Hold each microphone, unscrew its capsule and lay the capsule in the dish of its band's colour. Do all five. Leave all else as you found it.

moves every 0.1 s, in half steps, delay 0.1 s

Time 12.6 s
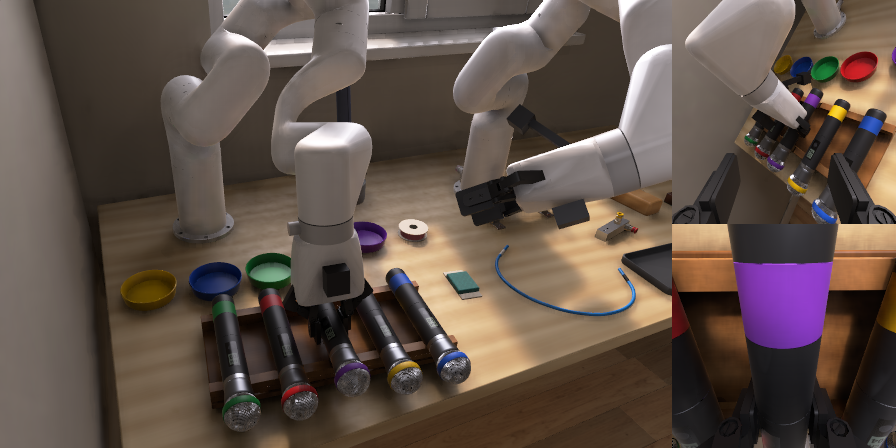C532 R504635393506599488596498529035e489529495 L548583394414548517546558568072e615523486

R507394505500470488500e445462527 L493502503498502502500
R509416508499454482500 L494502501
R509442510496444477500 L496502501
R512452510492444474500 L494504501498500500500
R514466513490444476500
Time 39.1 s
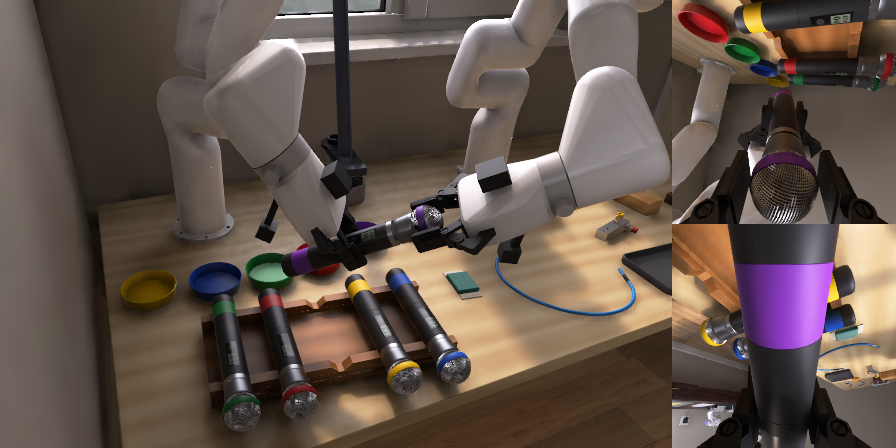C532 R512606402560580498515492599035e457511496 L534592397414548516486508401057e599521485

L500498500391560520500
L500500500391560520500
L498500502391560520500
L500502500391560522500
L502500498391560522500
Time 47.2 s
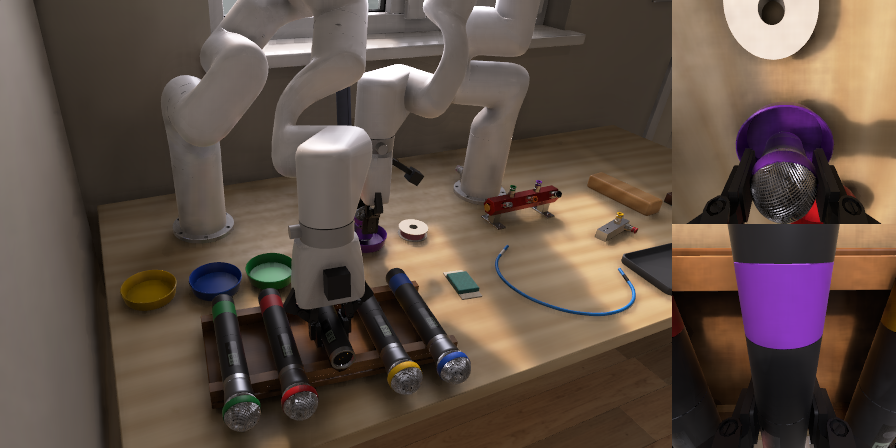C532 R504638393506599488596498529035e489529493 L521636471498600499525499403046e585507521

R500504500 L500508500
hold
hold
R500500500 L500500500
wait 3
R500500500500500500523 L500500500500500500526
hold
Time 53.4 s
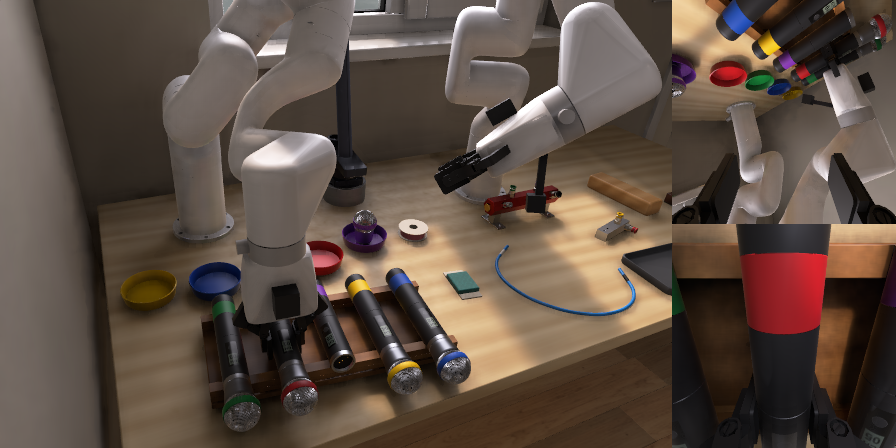C532 R487636386503600496596498529035e488526481 L544584418420559505471468410072e594508514

R508416512500494498500 L498500500418562504500
R513420516501484492500 L500500500410566505500
R517432521502470486500 L500502502410566505500
R522440526502456478500 L500498502408568505500
R525452533498448473500 L500500500410568505500
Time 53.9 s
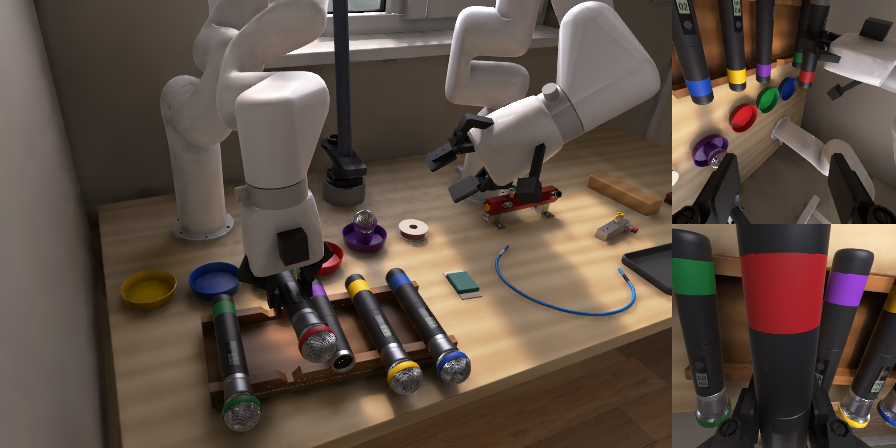C532 R490617390510599497590492543035e479520490 L544584418420560504441422480072e594507514

R528462537497446471500 L500500498410568505500
R534468540493444470500 L498500500410568505500
R533476542491446470500 L500500500410566505500
R537482547489446468500e468492523 L502500500408566507500
R538490549487448467500 L500500500410568505500
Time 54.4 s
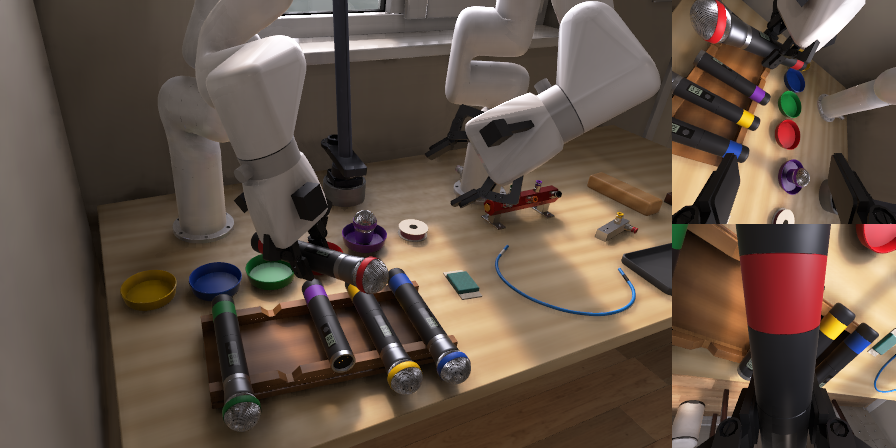C532 R498609400535594503556477580035e465513496 L544584418420560504461442572072e594507514

R540494549483450467500 L498500500410568505500
R542498552479452466500 L498500500410568505500
R544500554479454468500 L500502502410566505500
R542502554479458470500 L500500502412564505500
R538504549482468475500 L500498500420558505500
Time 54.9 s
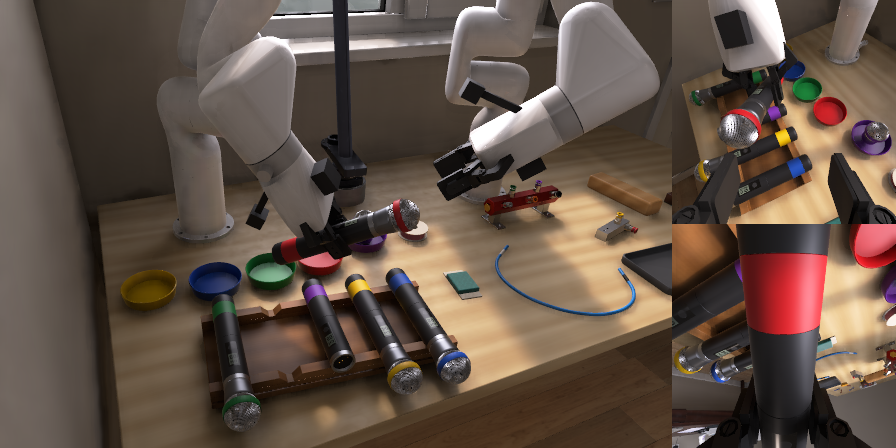C532 R509608413557581509510482598035e458512502 L544584418420560504517515597072e594507514

R527502535489482484500 L500500498443544503500
R517500521e502506514 L500500500463528502500
R507500509
L500500500
R500498500500500500500 L500500500500500500500
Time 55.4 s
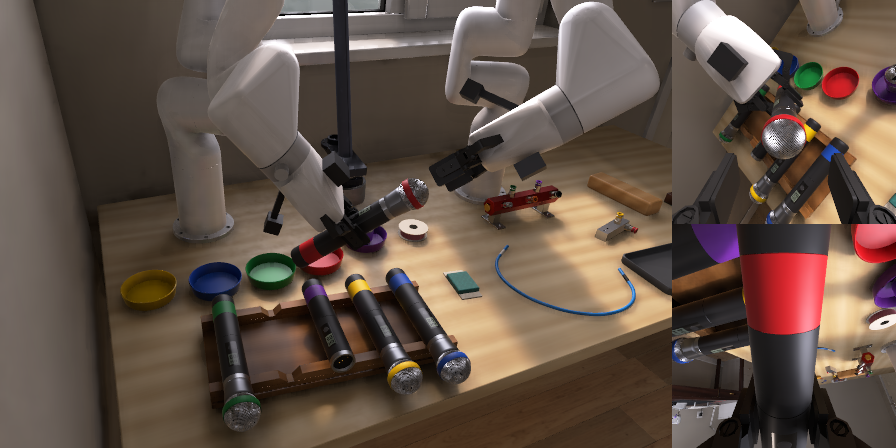C532 R514609420564576510497489599035e456513506 L544584418420559504541549577072e594507514

R500498500
L500500500
L498500500
L488508502
L471520503500500498500
L455534505
L449538504
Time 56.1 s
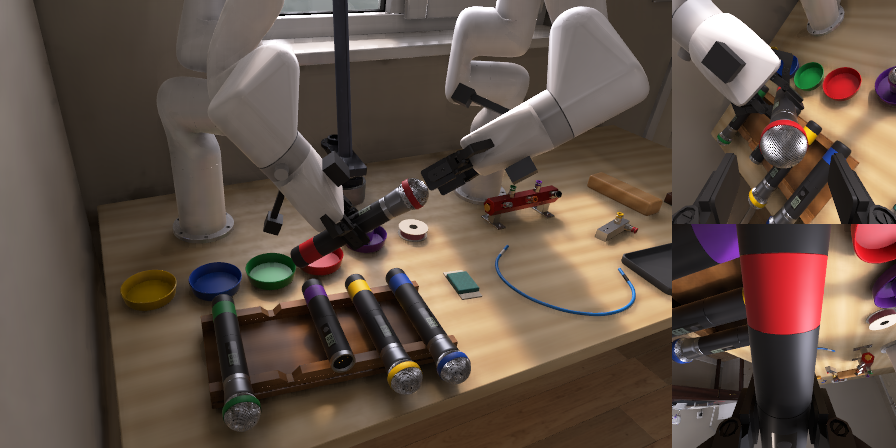C532 R514609420564576510497489599035e456513506 L540587418420560505541549577072e594508514

L457534505
L469522503
L486510500
L494504501
hold
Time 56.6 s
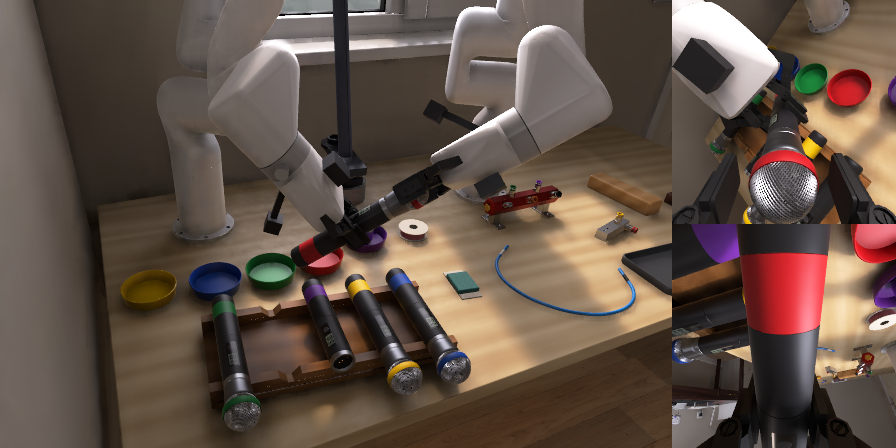C532 R514609420564576510497489599035e456513506 L532593419420560505541549577072e592508511

hold
hold
L500500500500500500460
L500500500500500500460
L500500500500500500460
L500500500500500500460
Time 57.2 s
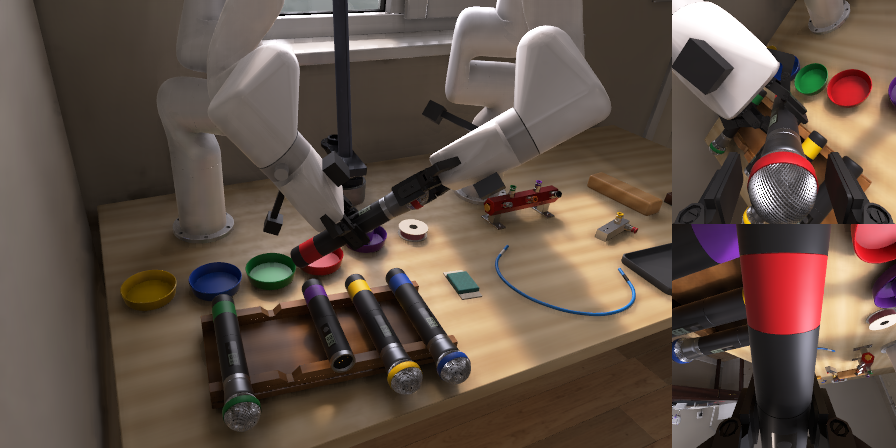C532 R514609420564576510497489599035e456513506 L532593419420560504541549577064e592508511

L500500500500500500460
L500500500500500500460
L500500500500500500490
R500498498 L500500500500500500490
L500500500514488498490
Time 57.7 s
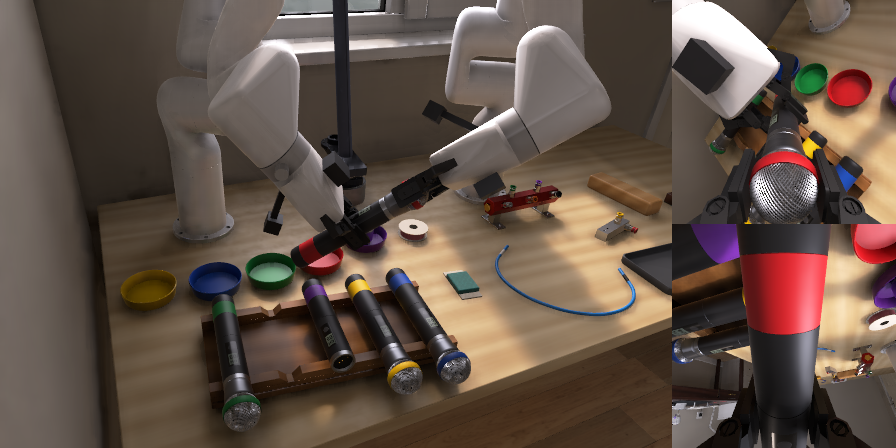C532 R514609420564576511497489599035e456513506 L532593419420560504541549577046e592508511

L500500500551462496500
L500500500586436494500
R500498500498502500500 L500500500600424495500
L500500500603422493500
L500500500601424493500
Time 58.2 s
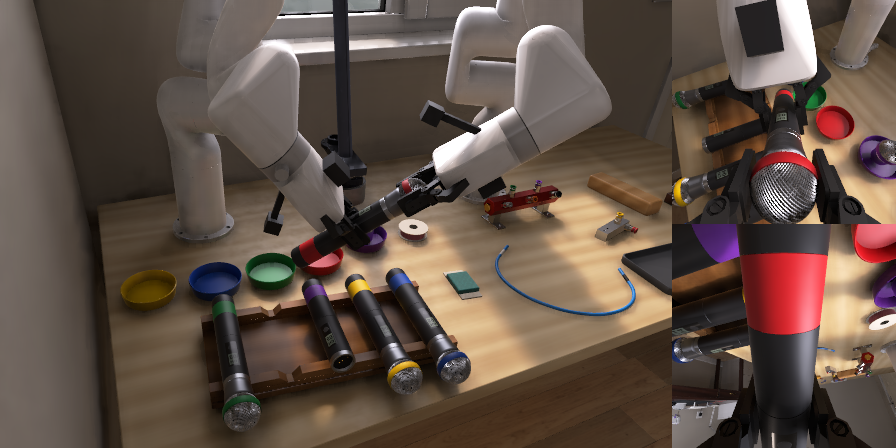C532 R514609420564576510497489599035e456513506 L532593419420560504501494600046e592508511

L500500500600424495500
L500502500600424495500
L500500500603422493500
L500500500603422493500
L500500500601424493500
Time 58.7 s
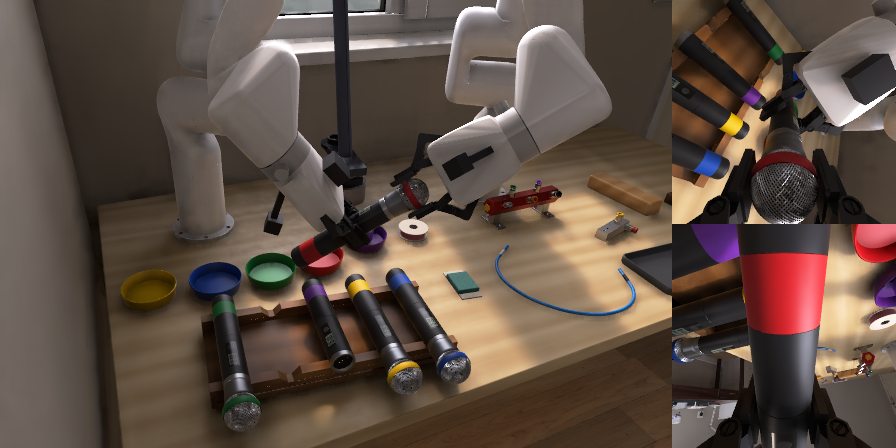C532 R514609420564576510497489599035e456513506 L532592419420560504446426540046e592508511

L500500500600424495500
L500500500603424493500
L500500500603422493500
L500500500601424493500
L500500500600424495500
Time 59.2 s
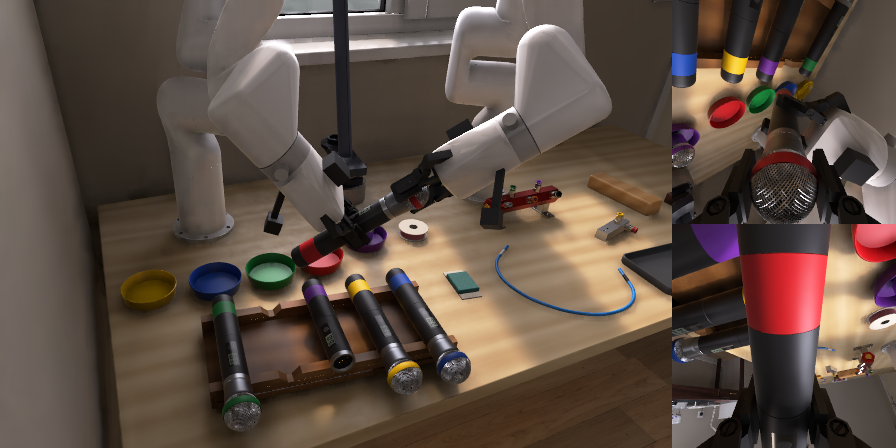C532 R514609420564576510497489599035e456513506 L532592419420560504452441435046e592508511

L502500500602424495500
L502500500600424495500
L502500500601424493500
L502498500603424493500
L502498500602424495500
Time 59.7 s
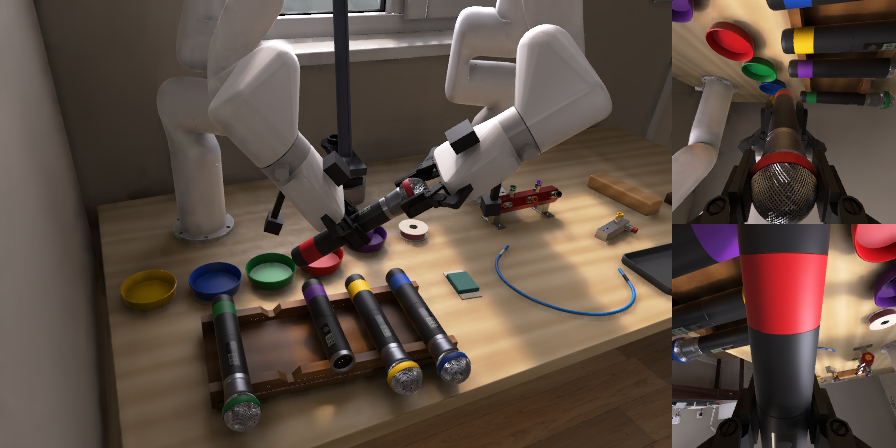C532 R514609420564576510497489599035e456513506 L532592419420560504512523403046e592508511

R498500498 L502498498602422495500
L504498499602424495500
L504498501600424495500
L504496501588434495500
L504496501551464496500
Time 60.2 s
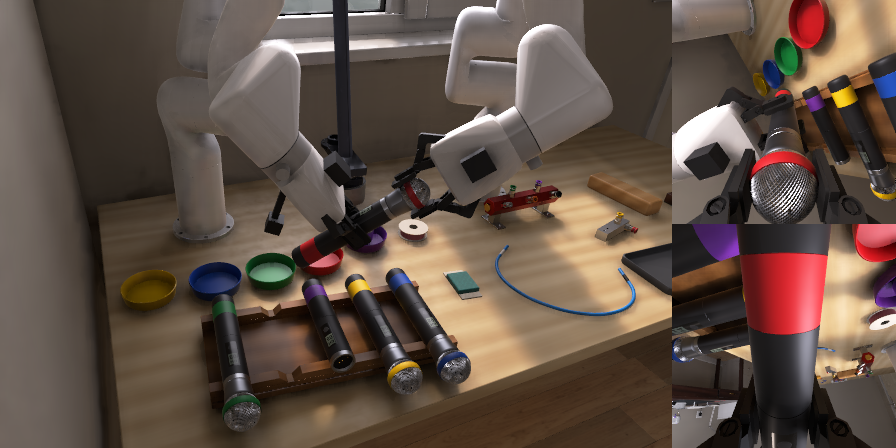C532 R514609420564576510497489599035e456513506 L532592419420560504559579481046e592508511

R496500499 L504498499518488499500
hold
hold
L500500500494504501511
L498502500484512501500
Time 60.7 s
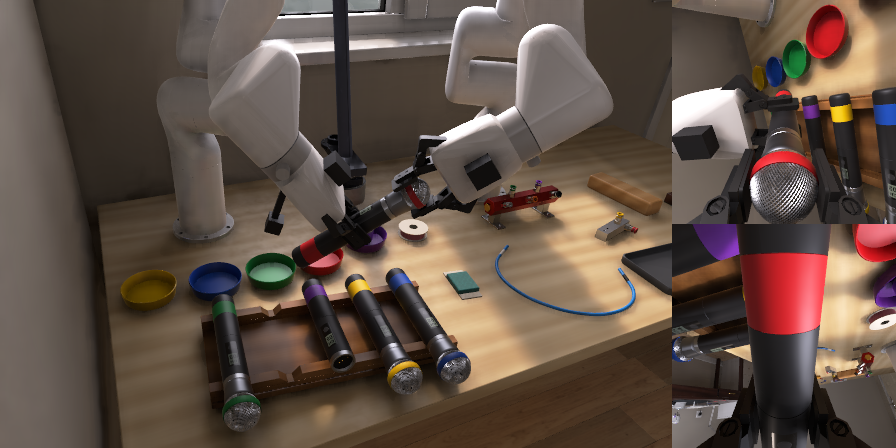C532 R514609420564576510497489599035e456513506 L532592419420560505560580498046e592508511

L498502500453536502500
L498500500420560505500
L500500500404574506500
L500500500400576505500
L498500500400576505500
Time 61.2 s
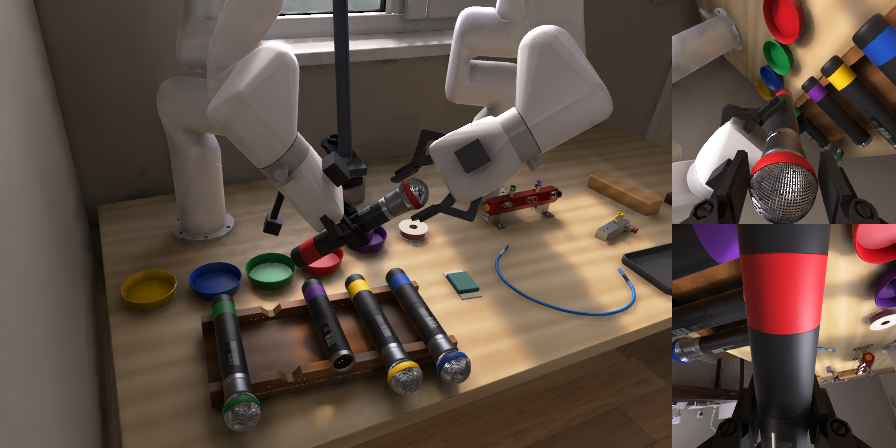C532 R514609420564576510497489599035e456513506 L532593419420560505542561433057e592508511

L500500500398576505500
L500500500398578505500
L500500502400578505500
L500498500400576505500
L502500498399576507500
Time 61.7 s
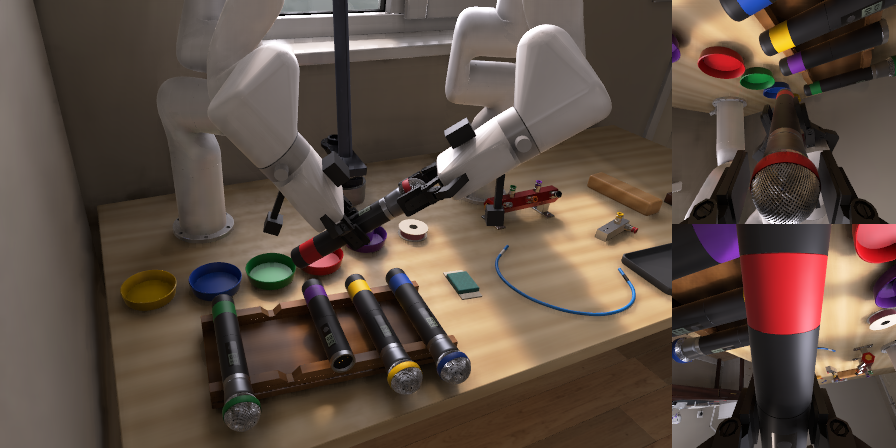C532 R514609420564576510497489599035e456513506 L532593419421561505479480404057e592508511

L500500500399576507500
L500500500400576505500
L498498502400576505500
L500500500398578505500
L500502500397578507500
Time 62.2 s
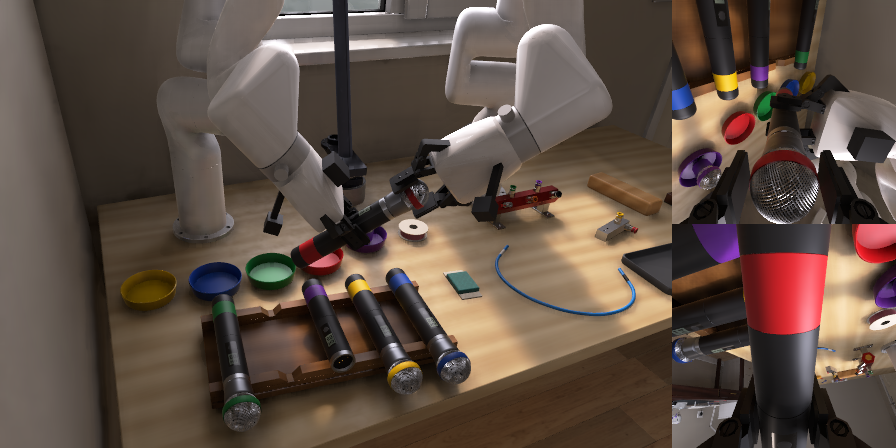C532 R514609420564576510497489599035e456513506 L532592419421561505440422484057e592508511

L502500498399576507500
L500500500400576505500
L500500500400576505500
L498500502398576505500
L500500500400576505500
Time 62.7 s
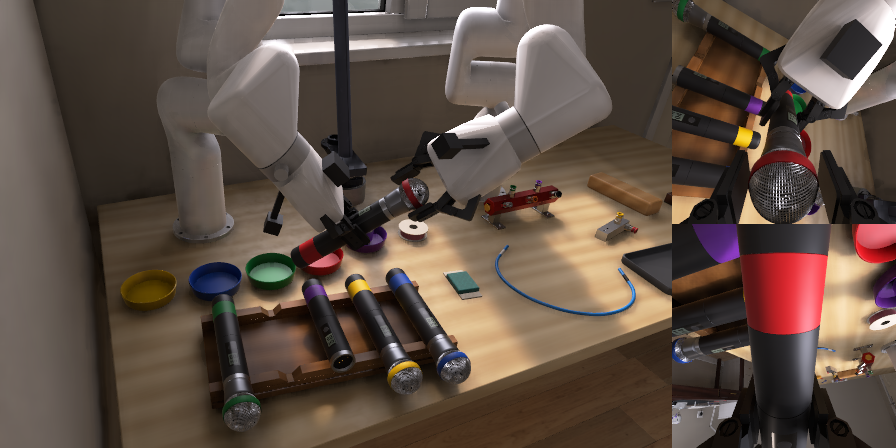C532 R514609420564576510497489599035e456513506 L532592419420560505469453582057e592508511

L498500502400576505500
L502500498400578505500
L502500500400576505500
L500498500406572506500
L500500502440546504500
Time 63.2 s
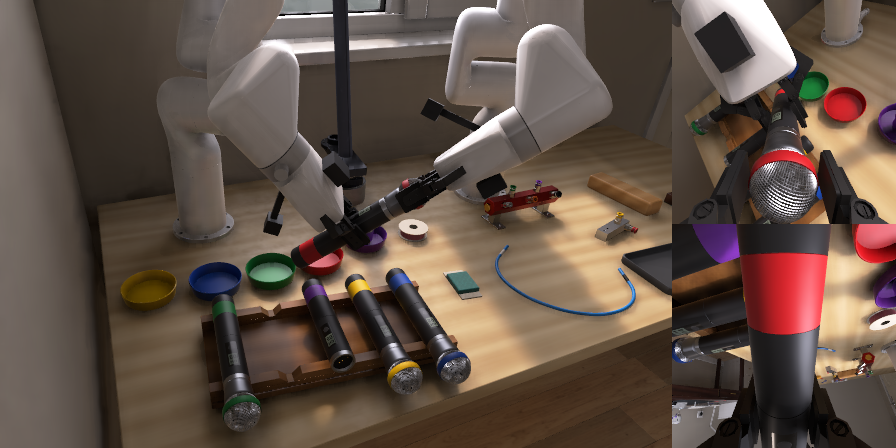C532 R514609420564576510497489599035e456513506 L532592419421561504532537587057e592508511

L500500500475520502500
hold
hold
L500500500506496499460
L500500500514488498460
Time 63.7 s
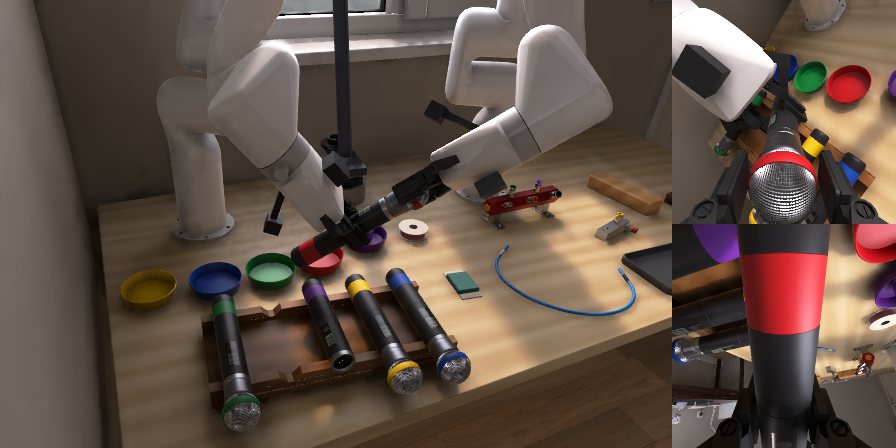C532 R514609420564576510497489599035e456513506 L532592419420560505544552573057e592508511

L500500500547464498460
L500500500580440495500
L500500500596426494460
L500500500600424495460
L500500500602422495490
